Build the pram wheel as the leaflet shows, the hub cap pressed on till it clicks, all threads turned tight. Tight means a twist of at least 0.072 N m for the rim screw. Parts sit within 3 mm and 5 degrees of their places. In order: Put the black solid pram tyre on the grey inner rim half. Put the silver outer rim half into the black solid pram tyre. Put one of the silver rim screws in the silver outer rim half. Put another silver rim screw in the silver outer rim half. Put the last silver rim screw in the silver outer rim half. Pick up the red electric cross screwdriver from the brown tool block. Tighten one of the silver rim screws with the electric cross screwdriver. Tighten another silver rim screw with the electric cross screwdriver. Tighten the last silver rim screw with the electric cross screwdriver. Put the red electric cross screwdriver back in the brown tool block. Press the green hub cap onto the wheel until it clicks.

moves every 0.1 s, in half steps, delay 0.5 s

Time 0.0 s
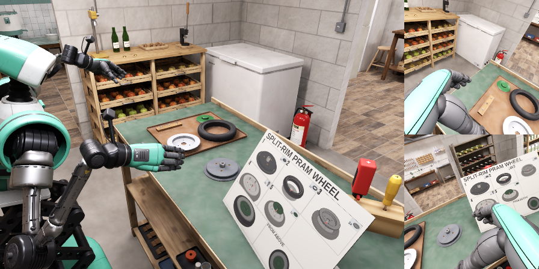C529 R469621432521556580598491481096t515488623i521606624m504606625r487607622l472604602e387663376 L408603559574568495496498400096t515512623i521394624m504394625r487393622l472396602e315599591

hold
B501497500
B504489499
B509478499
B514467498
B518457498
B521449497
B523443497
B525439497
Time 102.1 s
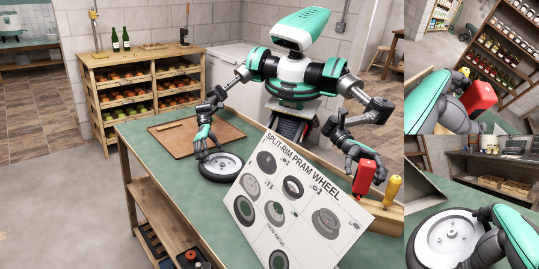C529 R514667501546577456444486418096t517487622i521606624m504606625r489608622l472604602e520649624 L621635423464534413408500538067t515494625i521412626m504411625r488411622l473409609e682626522

Rt494504500 Lt500496500i500504500m500505500r500505500l500506501
hold
Lt500496500m500505500r500505500l500505500
Lt500496500i500504500m500505500r500505500l500503500
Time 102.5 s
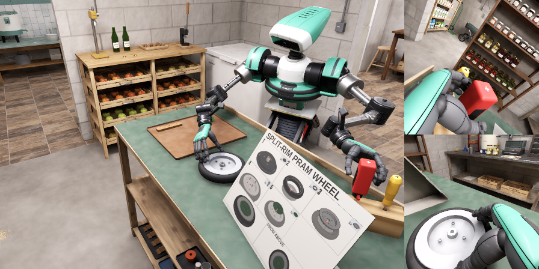C529 R514667501546577456444486418096t516487623i521606624m504606625r488608621l472604602e520649624 L621635423464534413408500538067t515494625i521412626m504411625r488411622l473409609e682626522

Rt494505501r496497501 Lt500496500i500504500m500505500r500505500l500503500
Lt500496500i500504500m500505500r500505500l500504500
Rr496496501 Lt500496500i500505500m500505500r500505500
Rt494506501 Lt500496500i500505500m500505500r500505500l500503500
Rt494507501 Lt500496500i500505500m500505500r500505500l500504500
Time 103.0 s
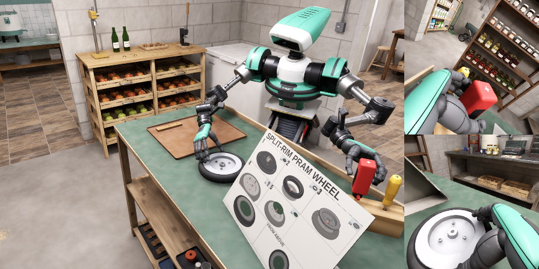C529 R514667501546577456444486418096t516487622i521606624m504606625r487608621l472604602e520649624 L621635423464534413408500538059t515490625i521416626m504417626r488416622l473416609e682626522

Rt494506500r497496502 Lt500496500i500506500m500505500r500505500
Lt500496500i500506500m500506500r500505500l500504500
Rr497495502 Lt500500499i500506500m500501500r500505500l500504500
Rt491506500 Lt500498499i500502499m500501499r500501500l500505500
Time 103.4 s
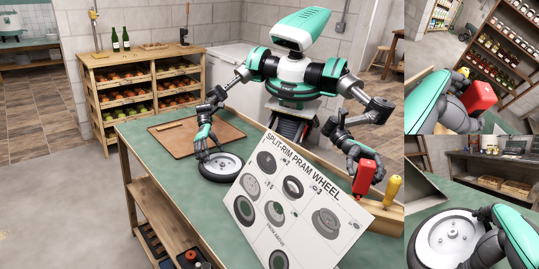C529 R514667501546577456445486418096t516487622i521606624m504606625r487608621l472604602e520649624 L621635423464534413408500538047t515485625i521422626m504424626r488423622l473420609e682626522

Rr498493502 Lt501482497i500508498m500504498r500502499l500507500
Rt492506501 Lt503466491i499514496m500509497r500504499
Lt505457485i499520494m500512496r500506498
Rr498493502 Lt504459485l500503499
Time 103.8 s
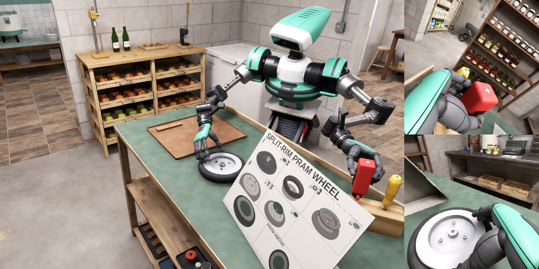C529 R514667501546577456445486418096t516488622i521606624m504606625r487609621l472604602e520649624 L621635423464534413408500538039t515483625i521428626m504428626r488428622l473425609e682626522

Rr498493501 Li500522493m501513496l501503499
Rr498493501
Lt504459485
Rt493507500r498493502
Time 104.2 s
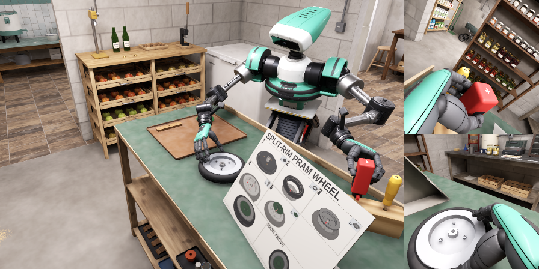C529 R514667501546577456444486418096t515487622i521606624m504606625r487608622l472604602e520649624 L621635423464534413408500538036t515481624i521430625m504429625r488429622l472431610e682626522

Rt494506500
hold
Rt495505501 L496502498
Rt497505501
hold
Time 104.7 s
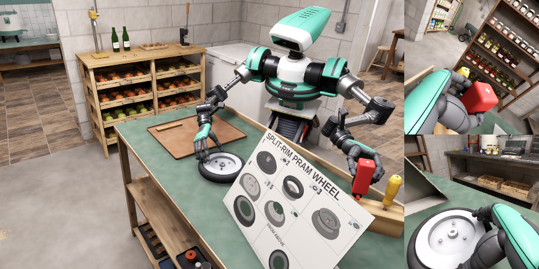C529 R514667501546577456444486418096t515487622i521606624m504606625r487607621l472604602e520649624 L621635423464534413408500538036t515480624i522430625m505429625r488429621l473432609e682626522

hold
Rr498493502
hold
hold
Rt496505500
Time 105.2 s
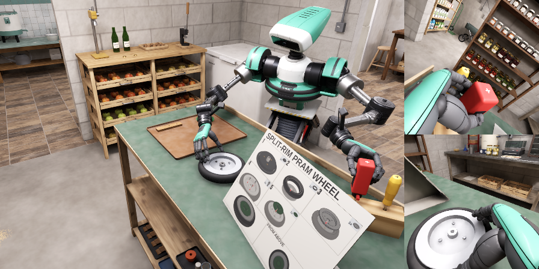C529 R514667501546577456445486418096t516487622i521606624m504606625r488607621l472604602e520649625 L621635423464534413408501538036t515480624i522430625m505429625r488429621l473432609e682626522

hold
Rt496506501
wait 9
Rr497494502
hold
hold
L496484498
L496466498
L498442498
L498432500
L498428500e498472496
L498432500
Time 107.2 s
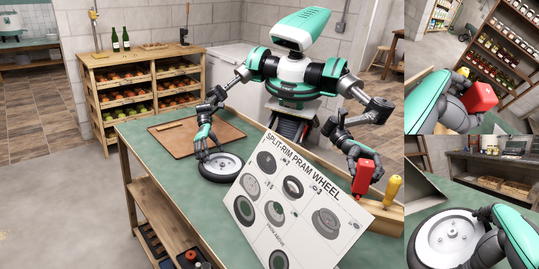C529 R514667501546577456445486418096t516487622i521606624m504606625r488607622l472604602e520649625 L621635423464534413408501538036t515480624i522430625m505429625r488429621l473432609e682626522

L496442504
L488454514500502502500
L473474532500510500500
L459490551500520500500
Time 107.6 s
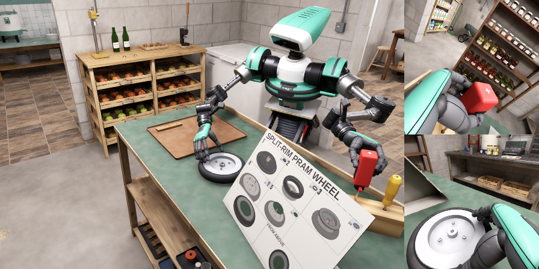C529 R514667501545577456445486418096t516487622i521606624m504606625r488607622l472604602e520650625 L621624423464534413408500538036t515481624i522430625m505429625r488429621l473432609e681622521

Rr497494501 L447500567500528500500e530500507
L441500575500532500500e530500507
L435500581500534500500e526500508
L433502581500534500500e520502506
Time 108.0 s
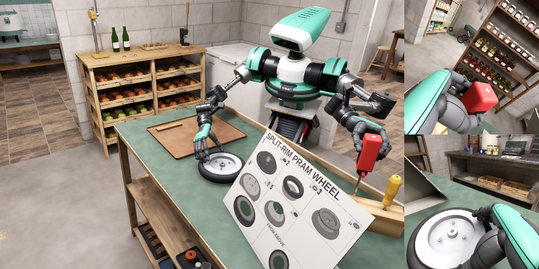C529 R514667501545577456445486418096t516487622i521606624m504606625r488607622l472604602e520650625 L619613425463534414408500539036t516481624i522430625m505429625r488429621l473432609e681619521

L433500581500534500500e516500506
L435502581500534498500e510502504
Rr497494502 L433500581500534500500e506502502
L429502577500534500500e500504500
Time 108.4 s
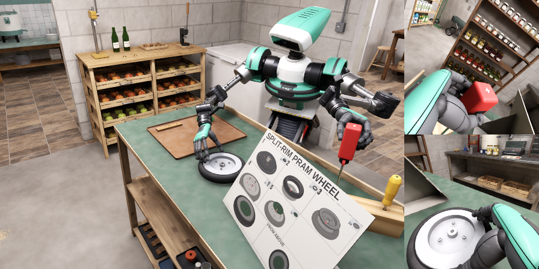C529 R514667501546577456445486418096t516487622i521606624m504606625r488607621l472604602e520650625 L608612440447534422417500556036t516481624i522430625m505430625r488429621l473432609e687620523

L425502573500536500500e490504498
L419502567500536500500e482504494
L417506561500536500500e476506492
L413506553500536500500e470506493
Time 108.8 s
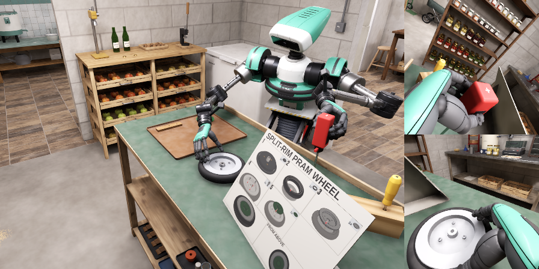C529 R514667501546577456445486418096t516487622i521606624m504606625r487607621l472604602e520649625 L594612458430534437433500574036t516481624i522430625m505430625r488429621l473432609e689620523

L409506546500538500500e464504493
L407508540500538500500e458504493
L403510534500538498500e452506491
L398512528500538498500t502459484i498522493m500512496r501505499l501501500e444506493
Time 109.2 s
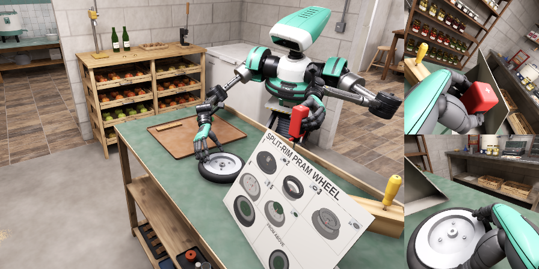C529 R514667501546577456445486418096t516488622i521606624m504606625r487607621l472604602e520650625 L578613473417534456453500588036t516481624i522430625m505430625r488429621l473432609e686621522

L396512524500538500500e440504495
L396512522500536502500e436500497
L402516522500534500500e436500499
L412522520500532500500e440500501
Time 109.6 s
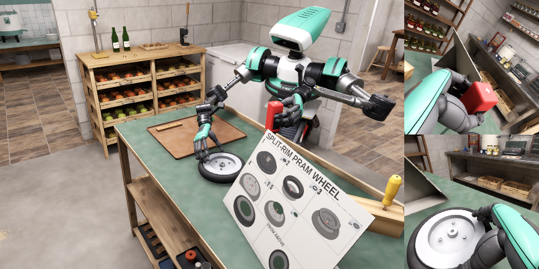C529 R514667501546577456445486418096t516488622i521606624m504606625r487607622l472604602e520649625 L559614484408534479478500598036t516481624i522430625m505430625r488429621l473432609e677622521

L444532511500520500500e462506503
L476542502
L496530496
hold
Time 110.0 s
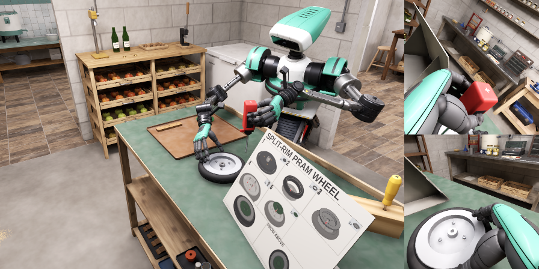C529 R514667501545577456445486418096t516488622i521606624m504606625r487607622l472604602e520649625 L538617491406534504504500600036t516480624i520430625m504429625r488429621l473432609e664623520

hold
hold
hold
L500502496
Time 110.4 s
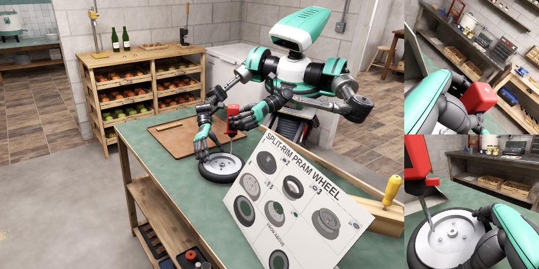C529 R514667501546577456445486418096t517488622i521606624m504606625r487607622l472604602e520650625 L528623494407534515516500599036t516480624i520430625m504429625r488429621l473432609e659625521

hold
L500502496
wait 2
Lt501459484
hold
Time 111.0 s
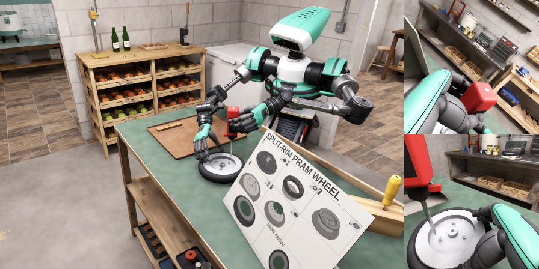C529 R514667501546577456445486418096t517488622i521606624m504606625r487607622l472604602e520650625 L529624493407534515516500599036t516480624i520430625m504429625r488429621l473432609e659625521

hold
hold
hold
hold
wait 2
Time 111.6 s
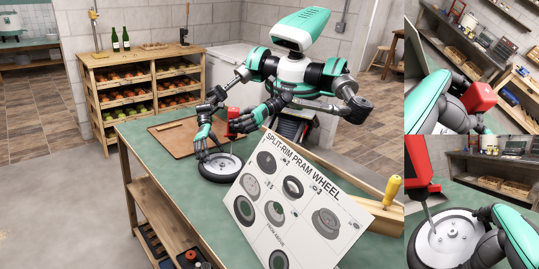C529 R514667501545577456445486418096t517488622i521606624m504606625r488607622l472604602e520650625 L529624493407534515516500599036t515480624i520430625m504429625r488429621l472432609e659625521

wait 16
Rr498494502 Ll500501500
hold
hold
hold
hold
hold
hold
hold
hold
hold
Rr497494501
hold
hold
hold
hold
hold
hold
Rr497493502
hold
hold
hold
hold
hold
hold
Rr497493503
hold
hold
hold
hold
Rr497494501
hold
Lt501459485i501522494m500513496r500505499l501502500
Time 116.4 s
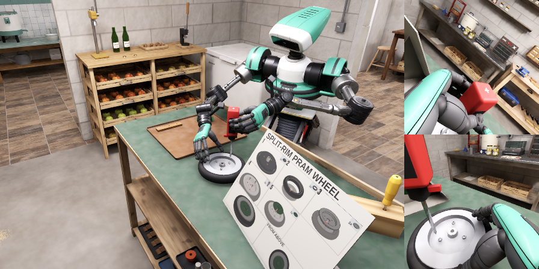C529 R514667501545577456444486418096t517488622i521606624m504606625r488607622l472604602e520650625 L529624493407534515516500599036t515480624i520430625m504429625r488429621l472432609e659625521

hold
hold
hold
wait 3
L496508500
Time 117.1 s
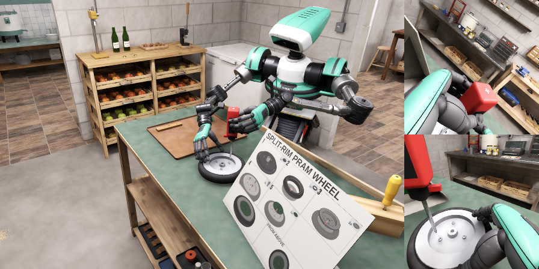C529 R514667501545577456444486418096t517488622i521606624m504606625r488607622l472604602e520650625 L529624493407534515516500599036t514480624i522430626m503429625r488429622l472431609e659625521

L492516500
L492518500
L496512498
L498506498
hold
Rr497494501
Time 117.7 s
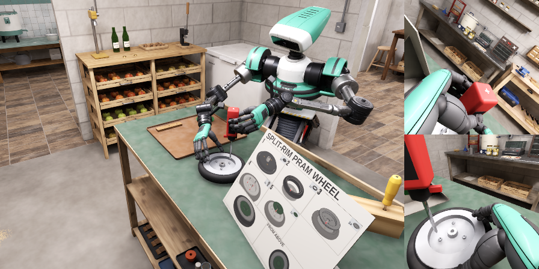C529 R514667501545577456444486418096t517488622i521606624m504606625r488607622l472604602e520650625 L528625493407534515516500599036t514480624i522430626m503429625r488429622l472431609e659626521

hold
Lt503459484i499521493
hold
hold
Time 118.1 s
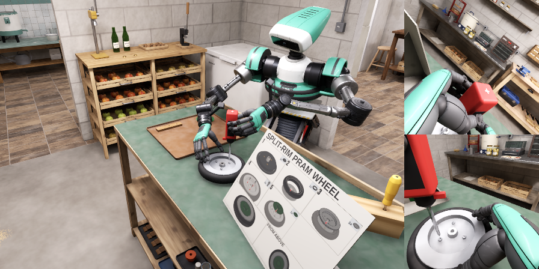C529 R514667501546577456444486418096t517488622i521606624m504606625r488607621l472604602e520650625 L528627493407534515516500599036t514480624i522430626m503429625r488429622l472431609e658627521

hold
hold
hold
Rr497493502
hold
hold
hold
hold
Rr497493503
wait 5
Rr497494501 Lt504459484m501513495
hold
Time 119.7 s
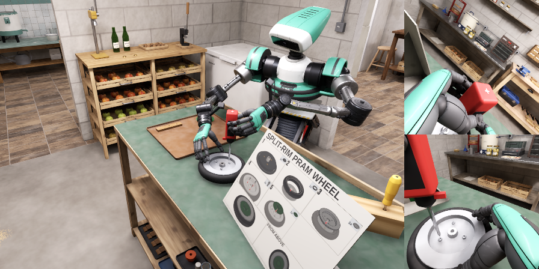C529 R514667501545577456444486418096t517488622i521606624m504606625r488607622l472604602e520650625 L528627494407534515516500599036t514481624i522430626m503429625r488429622l472431609e658627521

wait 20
Lt504459484i498521493r501506499l502503499
hold
hold
Li500522493l501500500
hold
hold
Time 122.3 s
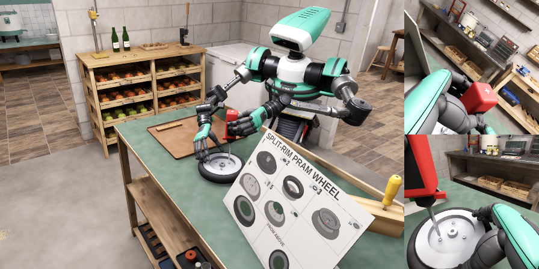C529 R514667501545577456444486418096t517488622i521606624m504606625r488607622l472604602e520650625 L528627494407534515516500599036t515481624i522430626m504429625r488429622l472432609e658627521

hold
hold
hold
hold
